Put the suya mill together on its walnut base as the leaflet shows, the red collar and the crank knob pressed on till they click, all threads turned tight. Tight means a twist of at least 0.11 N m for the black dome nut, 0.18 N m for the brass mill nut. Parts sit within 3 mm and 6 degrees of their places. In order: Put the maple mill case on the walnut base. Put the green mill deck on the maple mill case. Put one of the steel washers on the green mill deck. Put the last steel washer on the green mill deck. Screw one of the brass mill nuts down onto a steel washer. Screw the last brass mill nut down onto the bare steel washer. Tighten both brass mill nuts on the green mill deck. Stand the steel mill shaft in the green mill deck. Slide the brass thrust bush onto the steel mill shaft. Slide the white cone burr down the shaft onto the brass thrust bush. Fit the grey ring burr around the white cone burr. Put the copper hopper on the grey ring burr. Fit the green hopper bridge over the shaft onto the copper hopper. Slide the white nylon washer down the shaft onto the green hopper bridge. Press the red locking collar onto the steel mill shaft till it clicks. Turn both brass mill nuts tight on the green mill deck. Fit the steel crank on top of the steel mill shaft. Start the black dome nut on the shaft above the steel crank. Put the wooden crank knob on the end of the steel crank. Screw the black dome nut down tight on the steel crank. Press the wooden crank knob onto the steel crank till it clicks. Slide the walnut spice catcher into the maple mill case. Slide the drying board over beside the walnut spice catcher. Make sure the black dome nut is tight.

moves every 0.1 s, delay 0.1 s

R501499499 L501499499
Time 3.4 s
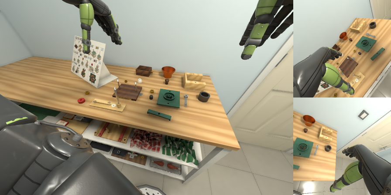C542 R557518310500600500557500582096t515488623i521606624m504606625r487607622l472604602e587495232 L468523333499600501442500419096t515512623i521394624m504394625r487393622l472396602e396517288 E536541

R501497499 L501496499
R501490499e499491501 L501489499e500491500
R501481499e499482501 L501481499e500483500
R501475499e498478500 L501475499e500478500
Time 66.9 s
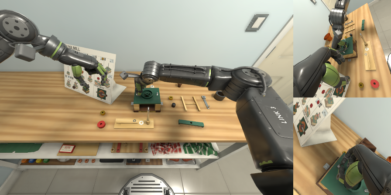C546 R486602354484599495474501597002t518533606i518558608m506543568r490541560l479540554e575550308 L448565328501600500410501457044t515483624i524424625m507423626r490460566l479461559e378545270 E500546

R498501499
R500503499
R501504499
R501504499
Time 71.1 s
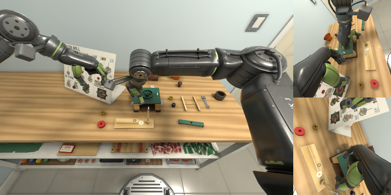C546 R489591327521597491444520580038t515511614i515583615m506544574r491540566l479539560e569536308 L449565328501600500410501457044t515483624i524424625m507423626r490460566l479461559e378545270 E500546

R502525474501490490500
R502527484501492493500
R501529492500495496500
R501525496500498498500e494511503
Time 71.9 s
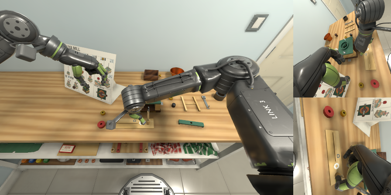C546 R490612315539592497435530570038t515511614i515583615m506544574r491540566l479539560e562543310 L449565328501600500410501457044t515483624i524424625m507423626r490460566l479461559e378545270 E500546

R501499499
R501501500
R501509500
R502516500
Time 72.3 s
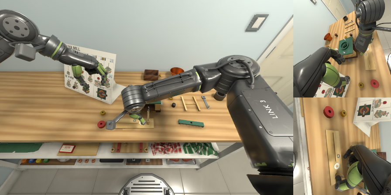C546 R490612315539592497435530570038t515511614i515583615m506544574r491540566l479539560e562543310 L449565328501600500410501457044t515483624i524424625m507423626r490460566l479461559e378545270 E500546

R502516499
R501512499
R501510499
R500507499
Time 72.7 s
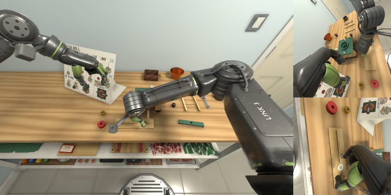C546 R490618315539592497435530570038t515511614i515583615m506544574r491540566l479539560e562547310 L449565328501600500410501457044t515483624i524424625m507423626r490460566l479461559e378545270 E500546

R497503499
R494501500
R493500500i501502500
R494500500
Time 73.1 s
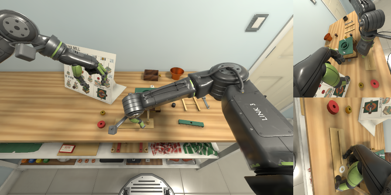C546 R488621315539592497435530570037t515511614i514581615m506544574r491540566l479539560e560549311 L449565328501600500410501457044t515483624i524424625m507423626r490460566l479461559e378545270 E500546

R494500500i501503500
R493500501
R493500501i500503501
R494500500
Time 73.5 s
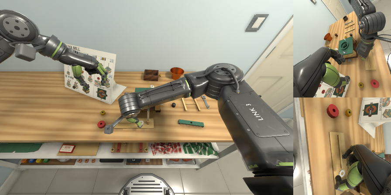C546 R485620316539592497435529570037t515511614i515582614m506544574r491540566l479539560e557549311 L449565328501600500410501457044t515483624i524424625m507423626r490460566l479461559e378545270 E500546

R494500500i500503501
R493500500
R493500500
R494500500
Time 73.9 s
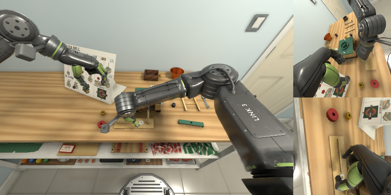C546 R482620317539592497435529570038t515511614i515583615m506544574r491540566l479539560e554550311 L449565328501600500410501457044t515483624i524424625m507423626r490460566l479461559e378545270 E500546

R497500499i500503501
R499498499t501505494i501494493
R499491501499499501500t502512493i502489493e498492499
R498484504499496502500t502511494i502489494e501489499
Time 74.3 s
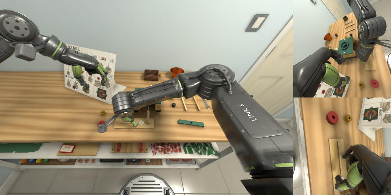C546 R480620317539592497435530570036t515512612i515582613m506544574r491540566l479539560e552550311 L449565328501600500410501457044t515483624i524424625m507423626r490460566l479461559e378545270 E500546

R499487503499491505500t501508497i501491498e510496500
R500494502499487508500t501507499e520505501
R501498501498486508500t501504500i500498500
R500499501497485508500t500497500i500498500m500500499l500500499
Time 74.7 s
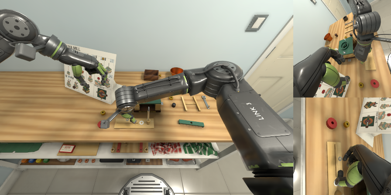C546 R479616319533595500425526561017t517524606i517568607m506544574r491540566l479539560e557548311 L449565328501600500410501457044t515483624i524424625m507423626r490460566l479461559e378545270 E500546

R499499502496485509500t500501500m499500500l501500500
R499499502496485508500m499500500l500500501
R499500503496485508500m500500501l500500501
R498500503495486508500t500500499i500497499m501500500l500500499
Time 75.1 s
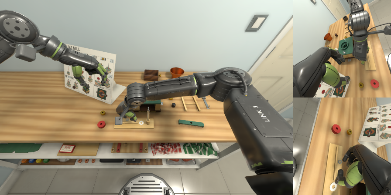C546 R477616320521598501411519541014t517526607i517567607m506544574r491540566l479539560e565552310 L449565328501600500410501457044t515483624i524424625m507423626r490460566l479461559e378545270 E500546

R498499504494486507500t500499500i500500501l500500499
R498500504494485507500t500502499i500498499m500500499
R498500505494485507500t500504499i500497499m500500497r500500497l500500497
R498500505494485506500t500501500i500501500m500500501r499500500l500500501
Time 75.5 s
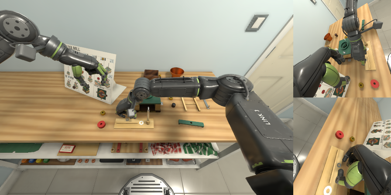C546 R476617321510599496402511518013t517527606i517566608m507544574r491540566l479539559e569558310 L449565328501600500410501457044t515483624i524424625m507423626r490460566l479461559e378545270 E500546

R498500504494485506500t500499501i500502501
R498500504494486505500m500500502r500500502l500500502
R498499503494487504500
R498499502495490504500
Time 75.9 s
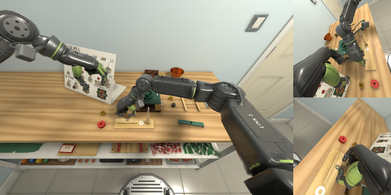C546 R474617324503599487400503496012t517528606i518566608m507543575r490540566l478539560e568566309 L449565328501600500410501457044t515483624i524424625m507423626r490460566l479461559e378545270 E500546

R500499501497495502500
hold
hold
R501501498
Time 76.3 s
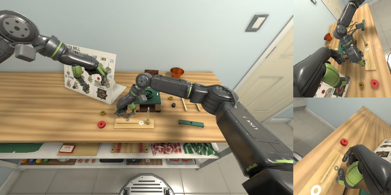C546 R473617324501598482401499486012t517528606i518566608m507543575r490540566l478539560e565569309 L449565328501600500410501457044t515483624i524424625m507423626r490460566l479461559e378545270 E500546

R502511497e499503500
R502521496500499500500e498508499
R502520496
R501514496
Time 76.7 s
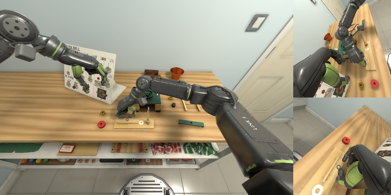C546 R474622323502598482401499486012t517528606i518566608m507543575r490540566l478539560e565570309 L449565328501600500410501457044t515483624i524424625m507423626r490460566l479461559e378545270 E500546

R501507497
hold
hold
R501501499
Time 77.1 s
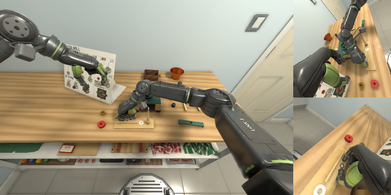C546 R474625323502598482401499485012t517528606i518566608m507543575r490540566l478539560e565572308 L449565328501600500410501457044t515483624i524424625m507423626r490460566l479461559e378545270 E500546

Rt500505501i500495500
hold
Ri500495500
Rt500502500i500495500
Ri500495500
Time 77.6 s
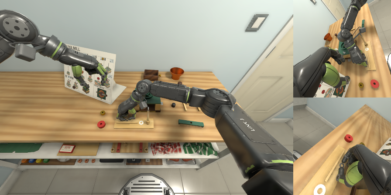C546 R474625323502598483401499485005t517532606i518561608m507543575r490540566l478539560e565572308 L448565328501600500410501457044t515483624i524424625m507423626r490460566l479461559e378545270 E500546

Rt500502500i500495500
Rt500503500i501495500
Rt500501499i500499499
Rt501503498i501497497m500500497r500500498l501500498
Rr500500497
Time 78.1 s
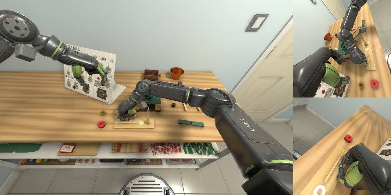C546 R473625323501598483401499485003t517532606i518558608m507543575r490540566l478539560e565572308 L449565328501600500410501457044t515483624i524424625m507423626r490460566l479461559e378545270 E500546

Rt500503499i501495498m500500497r500500497l501500497
R501501498m500500497r500500497
Rm500500497r500500497l500500498
Rm500500497r500500497l500500498
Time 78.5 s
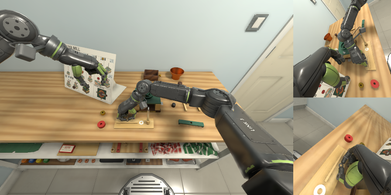C546 R473625323501598482401499485003t518533606i519558608m507544571r490540563l479539557e565572308 L449565328501600500410501457044t515483624i524424625m507423626r490460566l479461559e378545270 E500546

hold
R501499498m500500497r500501498l500501498
R501486498500501500500
R501471499500503500500
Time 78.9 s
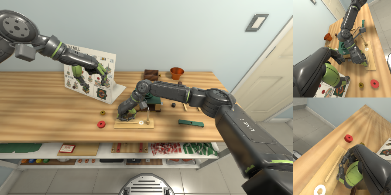C546 R474625323502598482401499486003t518533606i519558608m507544566r491541559l479540554e565572308 L449565328501600500410501457044t515483624i524424625m507423626r490460566l479461559e378545270 E500546

R503462501500507500500t500502499i501496498m500501499r499501499l500501499
R506461502500511500500t500501499m500501500r499501500
R513467507500514500500m500500501l500500501e518475500
R519474512500516500500m500500502r500500501e521478498
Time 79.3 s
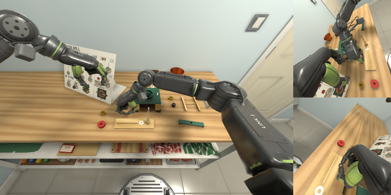C546 R475609324499598482400499498003t518533607i519558608m507544565r490542559l478541553e569565309 L449565328501600500410501457044t515483624i524424625m507423626r490460566l479461559e378545270 E500546

R525477516500516500500i500497499r500500501
R529476519500515500500
R531477521500516500500
R532479521500516500500
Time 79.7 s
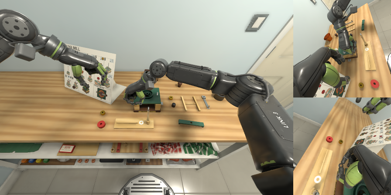C546 R486599332495598483403499523003t518533607i519558609m507544567r490541560l478541554e580556307 L449565328501600500410501457044t515483624i524424625m507423626r490460566l479461559e378545270 E500546

R533484522500516500500
R534490522500516500500
R535497523500516500500e520493490
R535501524500515500500e520496489
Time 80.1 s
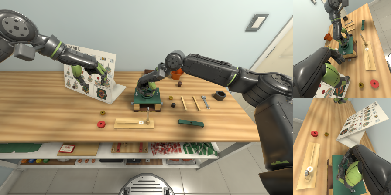C546 R500594342491598485411499546003t518533607i519558609m507544567r490542560l478541554e591553303 L448565328501600500410501457044t515483624i524424625m507423626r490460566l479461559e378545270 E500546

R535505523500515500500
R532508521500514500500
R526509517500512499500
R519508512501509499500
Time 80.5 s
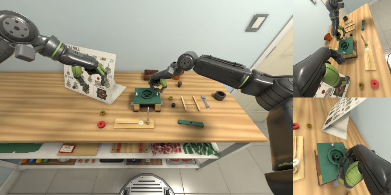C546 R514597353488598486424500565003t518533607i519558609m507544567r490542560l478541554e598552298 L448565328501600500410501457044t515483624i524424625m507423626r490460566l479461559e378545270 E500546

R511510507501505500500
R506512503
R502508500
R501502499
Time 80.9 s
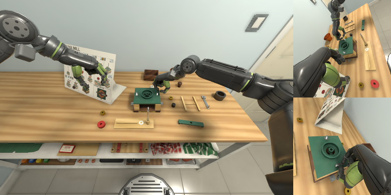C546 R518602356487598488428500569003t518533607i519558609m507544567r490542560l478541554e601555297 L448565328501600500410501457044t515483624i524424625m507423626r490460566l479461559e378545270 E500546

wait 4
R500498499
hold
hold
hold
R499499499
R497499498499500500500
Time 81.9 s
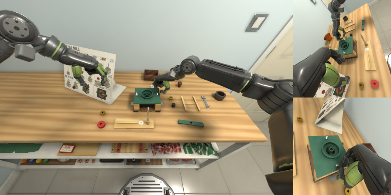C546 R518602356488598488428499569003t518533607i519558609m507544567r490542560l478541554e601555297 L448565328501600500410501457044t515483624i524424625m507423626r490460566l479461559e378545270 E500546

R495500498
R495500498
R496501497
R499502498
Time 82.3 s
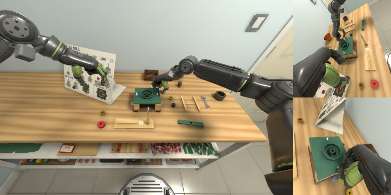C546 R516602356488598487428500569003t518533607i519558609m507544567r490542560l478541554e599555298 L448565328501600500410501457044t515483624i524424625m507423626r490460566l479461559e378545270 E500546

R501504499
R501505499
R501505499
R501505499499500500500
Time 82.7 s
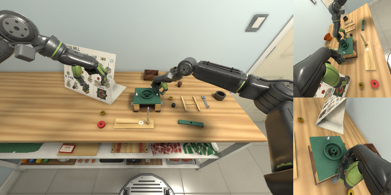C546 R516604355488598487428500569003t518533607i519558609m507544567r490542560l478541554e599556298 L448565328501600500410501457044t515483624i524424625m507423626r490460566l479461559e378545270 E500546

R500505499
R500504498
R501504499
R501504499
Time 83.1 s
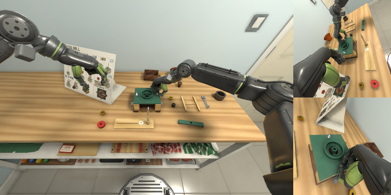C546 R516606355488598486428501569003t518533607i519558609m507544567r490542560l478541554e599557298 L448565328501600500410501457044t515483624i524424625m507423626r490460566l479461559e378545270 E500546

R501504499
Re500498500
R501499499
hold
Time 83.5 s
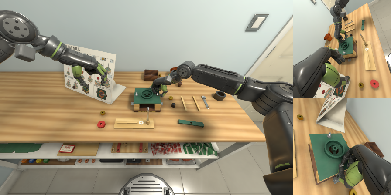C546 R516608356487598486428500569003t518533606i519558608m507544567r490542560l478541554e599557298 L448565328501600500410501457044t515483624i524424625m507423626r490460566l479461559e378545270 E500546

hold
hold
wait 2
Ri500498499
Rt500501500i500499500
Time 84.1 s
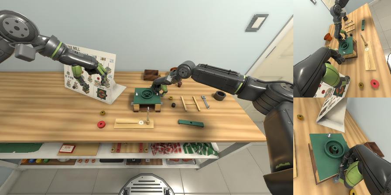C546 R516608355488598486428501569003t518533607i519558608m507544567r490542560l478541554e599557298 L448565328501600500410501457044t515483624i524424625m507423626r490460566l479461559e378545270 E500546

Rt500498500i500502500
Rt500495501i500504500
Rt500495501i499508500m500500501r500500501l500500501
Rt500498500i499508500m500499504r500500502l501499502
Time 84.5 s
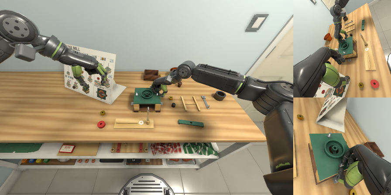C546 R516608355488598486428501569008t518530607i518561608m507544567r490541560l478541554e599557298 L448565328501600500410501457044t515483624i524424625m507423626r490460566l479461559e378545270 E500546

Rt500499499i499505499m500499505l501498503
Rt499499499i499501499m500500505r500500502l501499503
Ri500499500r500500502l500500502
Rt499500500r500500502l500500502
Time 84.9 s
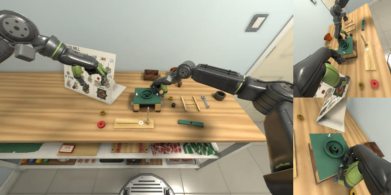C546 R516608355488598486428501569012t517528606i517567607m507544573r490541562l479539558e599557298 L448565328501600500410501457044t515483624i524424625m507423626r490460566l479461559e378545270 E500546

Rt500501500i500499500r500500502
Ri500499500
Rr500499501
R501493498r500499501 L500502499500498500500
R504478496 L498510500500493500500
R511467491501499500500 L495518501500488500500
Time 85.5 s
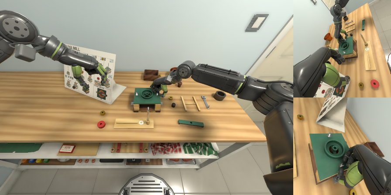C546 R516607355488598486428501569010t517529606i517565608m507544574r490541565l478539559e599556298 L448566328501600500410501456044t515483624i524424625m507423626r490460566l479461559e377545269 E500546

R520466484503495498500r500500501 L493523502500485500500
R527468478503492497500 L493525502500483500500
R532468475503491497500 L493526502501483501500
R535467474504491497500 L493527502501483501500
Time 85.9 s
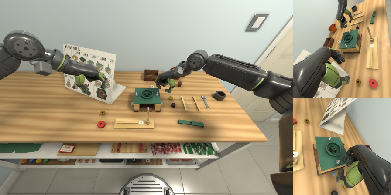C546 R524593350491599489424500565010t517529606i517565608m507544574r490540566l479539559e607551293 L445575329501600500422501438044t515483624i524424625m507423626r490460566l479461559e375548264 E500546

R536466473504490497500 L493527503500482500500
R534467473503490498500 L492527503500482500500
R531469475503492498500 L492526503500483500500
R529472478503493498500 L492526503501483500500
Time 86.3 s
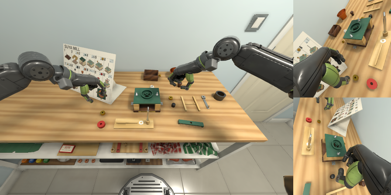C546 R539579339496600494415499553010t517529606i517565608m507544574r490540566l479539559e617547281 L442588331501600500441501419044t515483624i524424625m507423626r490460566l479461559e372551261 E500546

R525476481503493498500 L492525502501482500500
R520480485502494499500 L493522502500483500500
R516485488501496499500 L495516501500485501500e500501503
R511489491501497499500 L497514501500488501500e501500504
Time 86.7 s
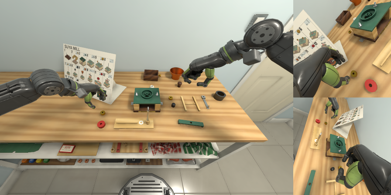C546 R550568331499600499410499544010t517529606i517565608m507544574r490540566l479539559e623546273 L438599333501600501464501407044t515483624i524424625m507423626r490460566l479461559e372554259 E500546

R505494495 L497519501
L497525500
L498522500
L499515499
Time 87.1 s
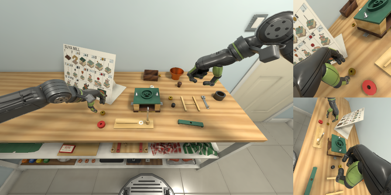C546 R553566329499600500409499542010t517529606i517565608m507544574r490540566l479539559e624545271 L437608333500600500474500403044t515483624i524424625m507423626r490460566l479461559e372556260 E500546

L500506499
hold
hold
L500499499
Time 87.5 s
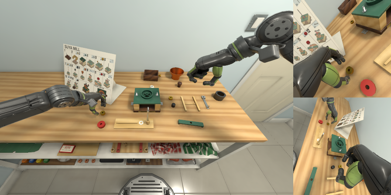C546 R553566329499600500409500542010t517529606i517565608m507544574r490540566l479539559e624545271 L437612333500600501474501403044t515483624i524424625m507423626r490460566l479461559e372557260 E500546

hold
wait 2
L501510499
L501520499500500499500t500495500i500505500m500505500
L501521499
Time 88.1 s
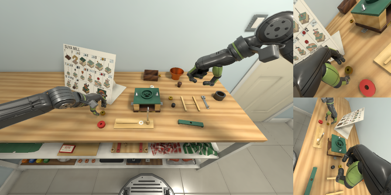C546 R553566329499600500409500542010t517529606i517565608m507544574r490540566l479539559e624545271 L437616333500600500474501403044t515483624i524424625m507424626r490460566l479461559e372558260 E500546

L500515499t500498500i500501500m500501500
L500507499t500494499i500502500m500503499r500500499l500500499
L500502499t500499500i500501500m500502500r500500501l501500500
Lt500496499i500503499m500504499r500500499l500500499
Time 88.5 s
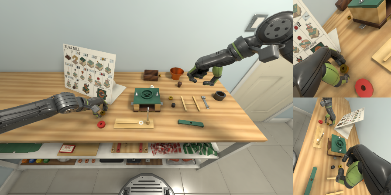C546 R553566329499600500409500542010t517529606i517565608m507544574r490540566l479539559e624545271 L437621333501600500474501403033t515477624i524428625m507428625r490460565l478461559e373560261 E500546

Lt500498500i500504500m500504500r500500501l500500501
Li500504500m500505500
Lt500498501
Lt500498500i500504500m500505500
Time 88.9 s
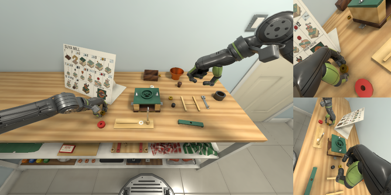C546 R553566329499600500409500542010t517529606i517565608m507544574r490540566l479539559e624545271 L437622333501600500474501403026t515475624i524433625m507434625r490460566l478461560e373560261 E500546

Lt500497500i500504500m500505500
Lt499496500i500504500m500502500
Lt499501500i500504500m500499500
Lt500498499i500501500m500502499
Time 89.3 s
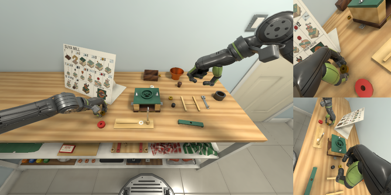C546 R553566329499600500409500542010t517529606i517565608m507544574r490540566l479539559e624545271 L437622334501600501474501403022t515474625i524436625m507436626r490460566l478461560e373560261 E500546

Lt501493498i499502499m499505498r500500498l500500499
Lt501490498r500500497l501500497
Li499503499m500504499r500500497
Lt501492499r500500497l501499497
